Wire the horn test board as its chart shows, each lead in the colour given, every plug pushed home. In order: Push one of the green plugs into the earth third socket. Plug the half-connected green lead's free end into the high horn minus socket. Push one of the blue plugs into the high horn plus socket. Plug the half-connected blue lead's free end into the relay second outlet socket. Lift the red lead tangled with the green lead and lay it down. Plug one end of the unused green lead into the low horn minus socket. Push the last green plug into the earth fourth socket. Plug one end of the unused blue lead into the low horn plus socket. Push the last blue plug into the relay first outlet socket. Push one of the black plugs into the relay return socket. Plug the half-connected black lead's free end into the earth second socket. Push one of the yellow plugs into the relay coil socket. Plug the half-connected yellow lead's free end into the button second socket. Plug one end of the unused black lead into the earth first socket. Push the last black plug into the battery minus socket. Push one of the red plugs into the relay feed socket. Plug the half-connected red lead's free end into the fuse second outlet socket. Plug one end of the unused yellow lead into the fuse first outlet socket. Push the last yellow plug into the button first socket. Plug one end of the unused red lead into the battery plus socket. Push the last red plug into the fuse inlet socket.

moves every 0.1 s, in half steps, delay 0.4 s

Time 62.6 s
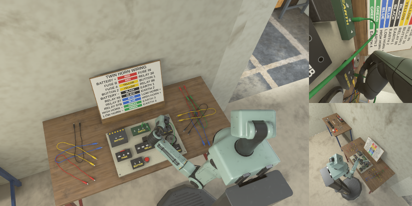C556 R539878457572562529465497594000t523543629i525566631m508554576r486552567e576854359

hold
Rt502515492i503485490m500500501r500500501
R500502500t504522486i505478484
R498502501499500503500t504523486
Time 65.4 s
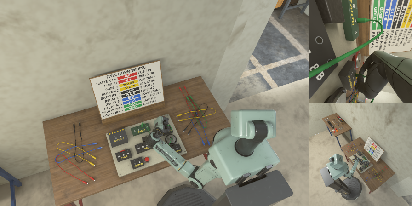C556 R539880457574561530465497594000t522544629i524566632m508554576r486552568e576854359

R498520496
R501518497
hold
hold
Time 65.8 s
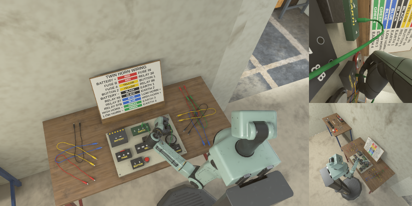C556 R539880457574561530465496594000t520544628i524567632m508554576r486552567e576854359

R499508498
R499500498
R500498500
R502496499
Rt505521488i505477484
Rt504521487i505477483
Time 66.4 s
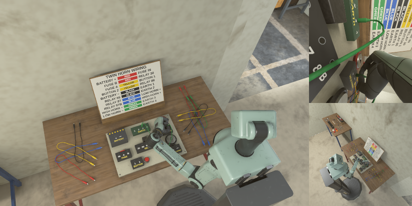C556 R539881457574561530465497594000t520544628i524567632m508554576r486552567e576854359

Rt505522486i506476482
R499498498
Rt503517490i504481487
R499502498t501506497i501493496
